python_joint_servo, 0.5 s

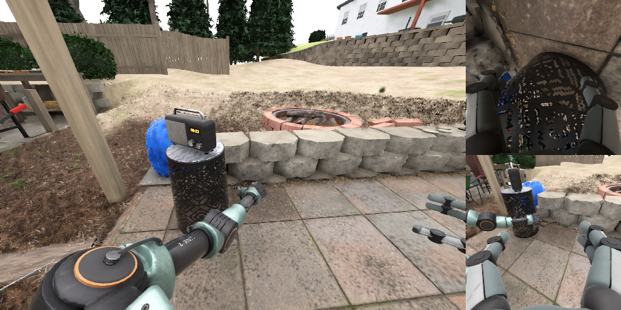R joints 41 20 101 90 -86 54, 574 -119 528, 27 94 -21, 96 -27 0, 113, tips 0 -65 146, 12 64 147, -12 65 147. L joints 49 9 32 -36 -71 47, 664 492 130, 12 66 -74, -67 -49 -55, 124, tips 0 71 146, 12 -71 147, -12 -70 147. Torso joints 13. Head 40 28. Camera 123 59 803, 67 57 -47, 64 -77 0
right.servo_j([0.708, 0.355, 1.759, 1.571, -1.503, 0.935])
right.gripper.move(0.113)
right.move_thumb(0.000, -0.065, 0.146)
right.move_index(0.012, 0.064, 0.147)
right.move_middle(-0.012, 0.065, 0.147)
left.servo_j([0.862, 0.166, 0.560, -0.629, -1.245, 0.816])
left.gripper.move(0.124)
left.move_thumb(0.000, 0.071, 0.146)
left.move_index(0.012, -0.071, 0.147)
left.move_middle(-0.012, -0.070, 0.147)
torso.move(0.013)
head.move(0.698, 0.489)

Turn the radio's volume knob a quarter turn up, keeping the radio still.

right.move_index(0.012, 0.065, 0.147)
left.servo_j([0.856, 0.185, 0.558, -0.618, -1.254, 0.830])
left.gripper.move(0.126)
left.move_thumb(0.000, 0.076, 0.145)
left.move_index(0.012, -0.074, 0.146)
left.move_middle(-0.012, -0.074, 0.146)
